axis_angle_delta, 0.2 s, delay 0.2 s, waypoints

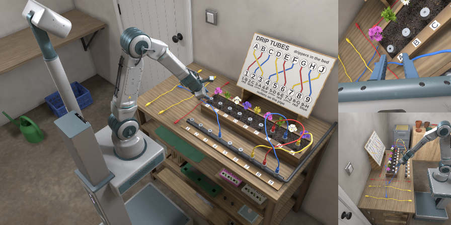R 542 -75 170, 59 -2 -81, -56 -74 -38, 30. Base. Camera -359 -851 1149, 46 57 -68, 72 -69 -9

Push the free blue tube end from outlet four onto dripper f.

position: 3.4 6.7 -0.4; rotation: 0.12 0.31 -0.94 28.9
base: 0.0 0.0 -0.1
